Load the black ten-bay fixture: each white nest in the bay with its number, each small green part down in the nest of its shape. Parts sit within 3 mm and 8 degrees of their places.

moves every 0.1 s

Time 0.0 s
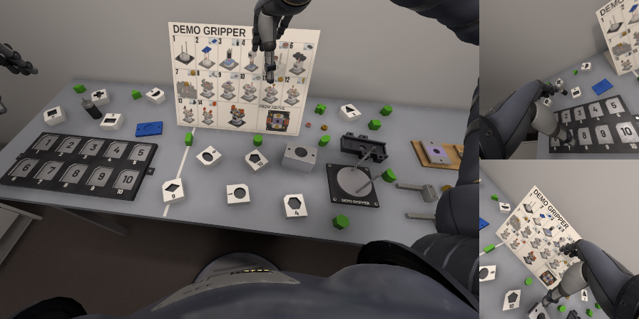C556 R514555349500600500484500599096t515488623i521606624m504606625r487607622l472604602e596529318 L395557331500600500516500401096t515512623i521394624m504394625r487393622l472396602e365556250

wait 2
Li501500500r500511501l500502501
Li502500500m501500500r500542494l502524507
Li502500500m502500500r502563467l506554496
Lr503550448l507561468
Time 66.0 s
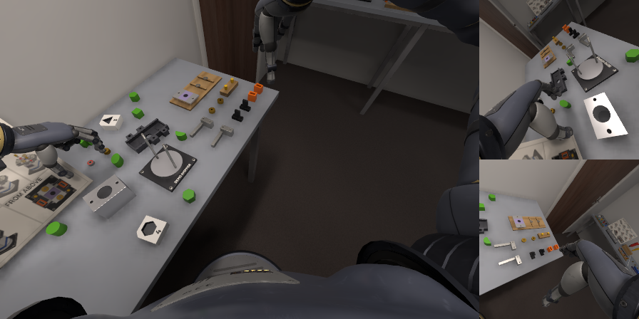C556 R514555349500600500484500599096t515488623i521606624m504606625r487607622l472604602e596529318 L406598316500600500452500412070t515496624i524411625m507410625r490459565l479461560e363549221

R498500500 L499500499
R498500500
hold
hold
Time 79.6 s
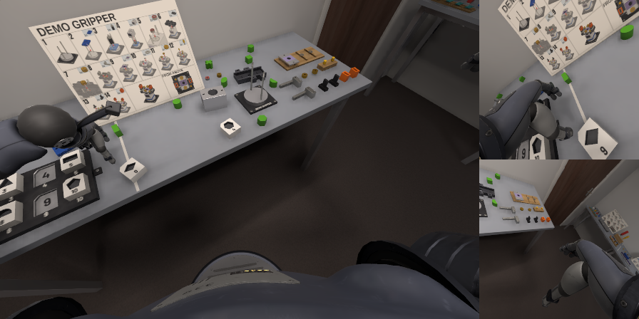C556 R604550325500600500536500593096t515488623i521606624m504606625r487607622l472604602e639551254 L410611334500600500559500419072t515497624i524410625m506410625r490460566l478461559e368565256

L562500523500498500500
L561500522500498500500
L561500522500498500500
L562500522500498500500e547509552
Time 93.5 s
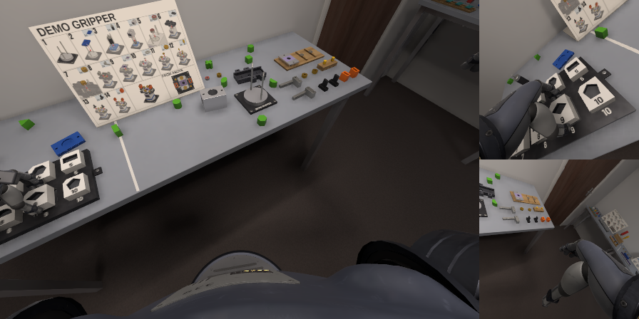C556 R604550325500600500536500593096t515488623i521606624m504606625r487607622l472604602e639551255 L371617299500600500551500414052t514488624i524421625m507421625r490458556l478458551e369546201

L499506500
L500506500
L500505500
L500505500
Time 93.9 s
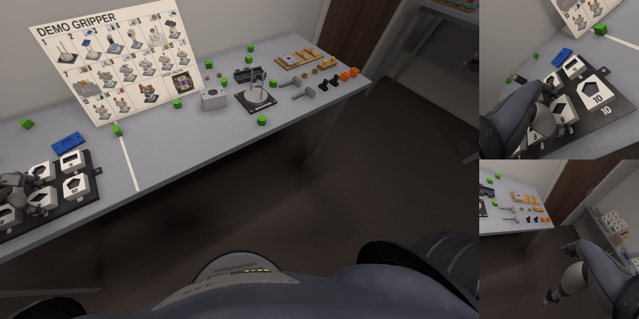C556 R604550325500600500536500593096t515488623i521606624m504606625r487607622l472604602e639551255 L371619299500600500551500414052t514488624i524421625m507421625r490458556l478458551e368547202

hold
hold
Lt502479497i499510499m499511498
L500500500t501493500i500504500m500504500
L500499500t500501500i500499500m500499500
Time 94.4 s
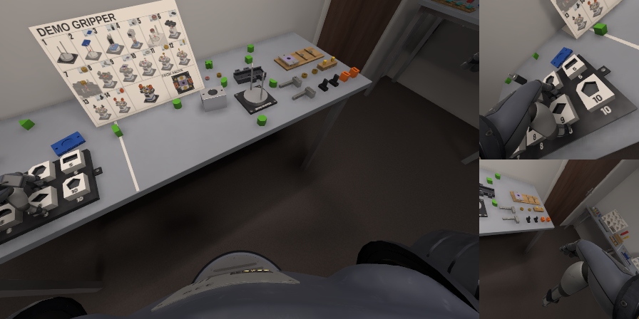C556 R604550325500600500536500593096t515488623i521606624m504606625r487607622l472604602e639551255 L371620299500600500551500414053t515488624i524421625m506421625r490458556l478458551e368547202

L500498500t500502500i500498500m500498500
L500497500t500502500i500496500m500497500
L500495500t500503500i500496500m500496500
L500489500t500507500i500492500m500492500r500500503l501502504
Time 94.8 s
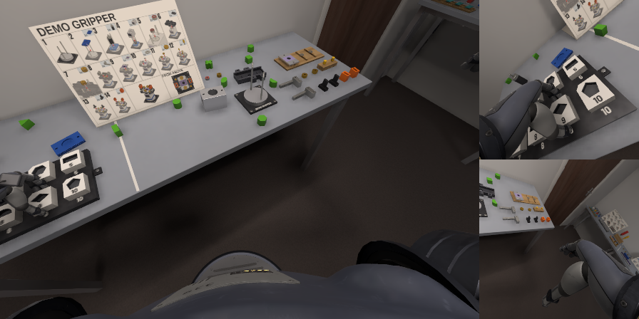C556 R604550325500600500536500593096t515488623i521606624m504606625r487607622l472604602e639551255 L371619299500600500551500414060t515492624i524417626m507417626r490458556l478458551e368546201

L501483502500501500500t500505500r500501504l500501503
L507479509500503500500r500502507l501502506
L515480519500506500500t501500500r500501504l500501503
L525487533499510500500t500499500i499500500r500500504l500500503
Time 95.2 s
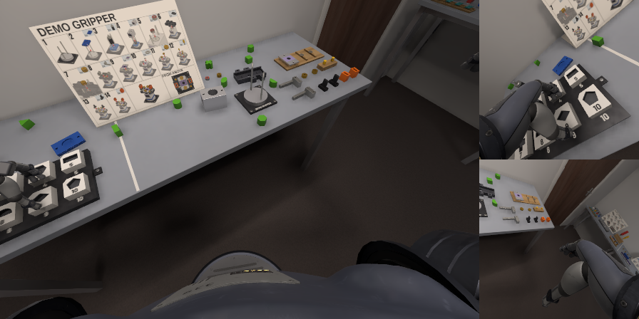C556 R604550325500600500536500593096t515488623i521606624m504606625r487607622l472604602e639551255 L374611303500600501547500412071t515497624i524410626m507411625r490459562l479461556e368547203

R500500501 L532496545499514500500t500499500r500500502l500500502
L537500551500516500500r500500502
L539500553500516500500r500500502l501500502
L539500553500516500500
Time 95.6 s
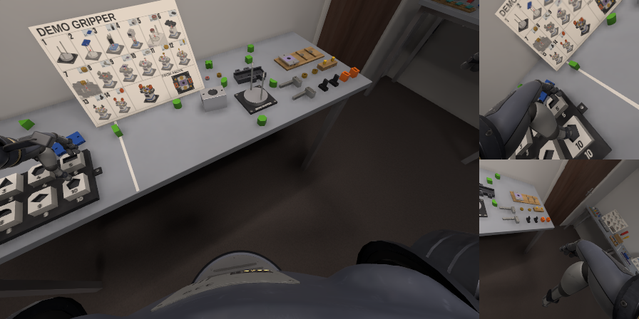C556 R604550325500600500536500593096t515488623i521606624m504606625r487607622l472604602e639551255 L389610323500600499526499404070t515496624i523410626m507411625r490459565l478461558e363551226

L539500553501516500500r500501501l500500501
L539500553501516500500e507507559
L539499553501516500500
L539499553501517500500
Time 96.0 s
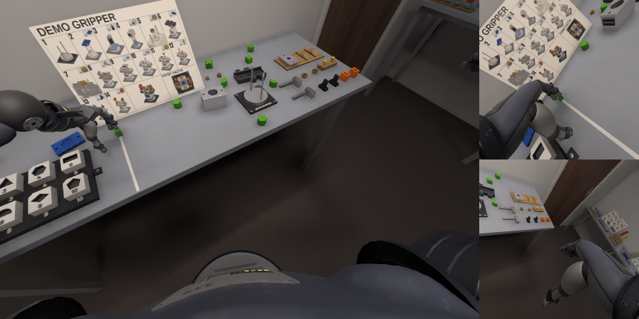C556 R604550325500600500536500593096t515488623i521606624m504606625r487607622l472604602e639551255 L406610346500600499503499400070t515496624i523410626m507411625r490460566l478461559e366555252

L540500552501517500500
L539500553501516500500
L539500553501516500500e531503554
L539500553501516500500e535501551
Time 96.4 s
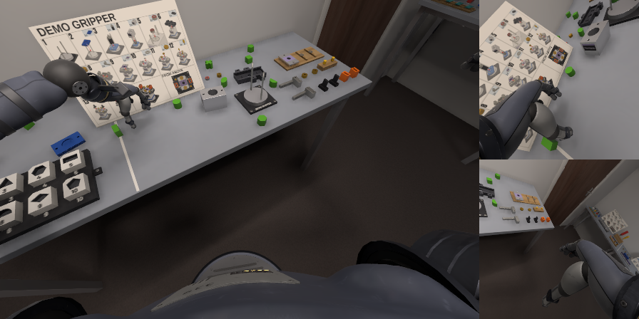C556 R604550325500600500536500593096t515488623i521606624m504606625r487607622l472604602e639551255 L423610369500600499478499403070t515496624i523411626m507411625r490460566l478461559e377558276

L538499552501516500500
L535501549501515500500
L532504544501513500500
L523508532501510500500
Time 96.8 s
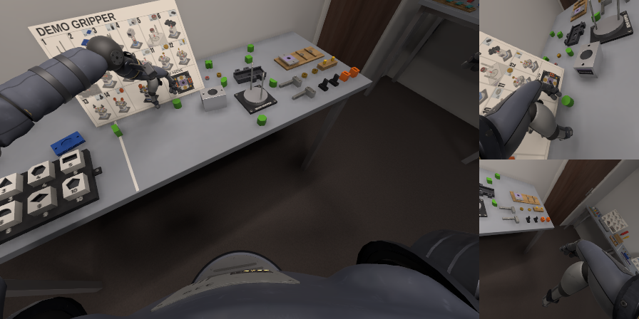C556 R604550325500600500536500593096t515488623i521606624m504606625r487607622l472604602e639551255 L437610388500600499459499409070t515496624i523411626m507411625r490460566l478461559e395559296

L513511520501506500500
L504508509
hold
hold
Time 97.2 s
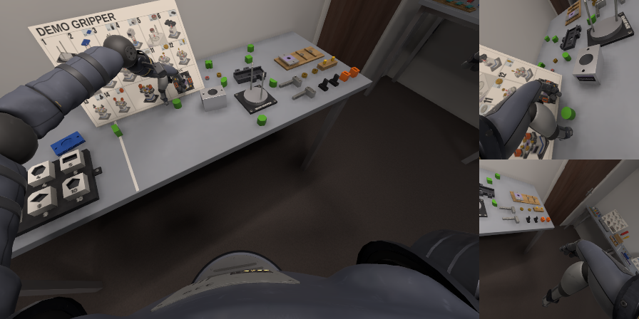C556 R604550325500600500536500593096t515488623i521606624m504606625r487607622l472604602e639551255 L442613396500600500452500412070t515496624i523411626m507411625r490460566l478461559e402561301

L499501499500500500500
hold
hold
L500507501t500496500i500503500m500504500
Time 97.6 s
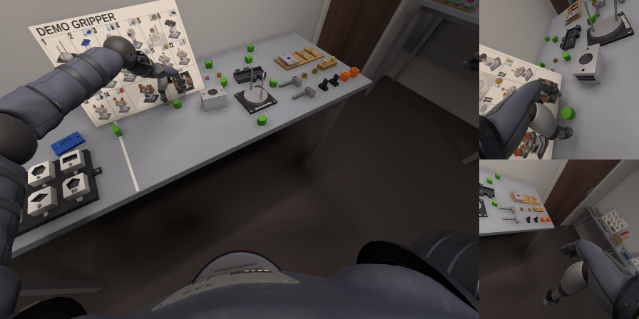C556 R604550325500600500536500593096t515488623i521606624m504606625r487607622l472604602e639551255 L442613395500600500452500413070t515496624i523411626m507411625r490460566l478461559e402562301

L500515501t500488500i500511500m500512500
L500518500t500488500i500511500m500512500
L500514500t500489500i500511500m500507500
L500507500t500497500i500505500m500505500
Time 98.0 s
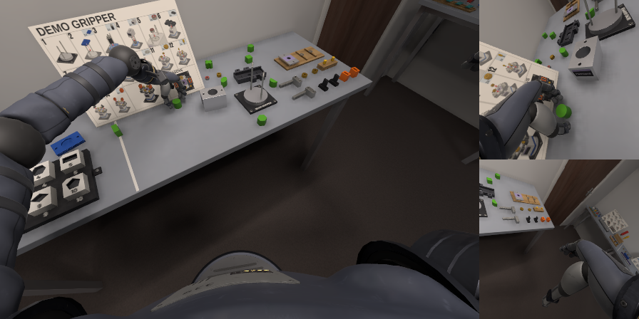C556 R604550325500600500536500593096t515488623i521606624m504606625r487607622l472604602e639551255 L442620396500600500452500412047t515484624i523422626m507422626r490460566l478461559e403565301

Lt500498500i500504500
L500500499
Lt501491499i500506499m500505499r500499498l501500499
Lt500494500i500504500m500505500r499500500l501500500
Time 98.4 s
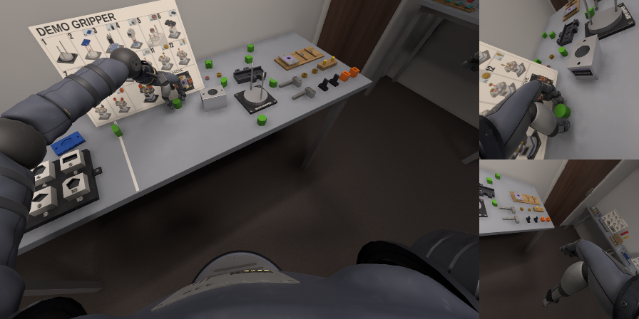C556 R604550325500600500536500593096t515488623i521606624m504606625r487607622l472604602e639551255 L442620396500600500452500412039t515480624i523427625m507426625r490460565l479461559e403565301

L500501500t500489500i500511500m500512500r500500501
Lt499490500i500510500m500511500
L500501500t500496499i500503499m500502499r500499500
Lt501488496i499502498m499504497r500500497l500500498
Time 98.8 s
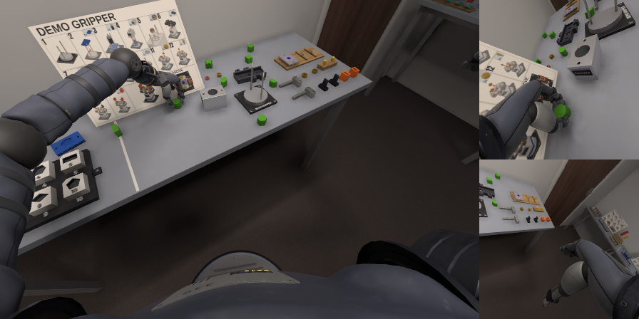C556 R604550325500600500536500593096t515488623i521606624m504606625r487607622l472604602e639551255 L442620396500600500452500412024t515474625i524435626m507434626r490460566l479461559e403565301

L500500500t502480493i499506497m499507495
L499497499t502480494i499508498m499509496r500500497l500500497
L494490495i499510497m500511496r500500497
L487483490500499500500r500500497l501499498
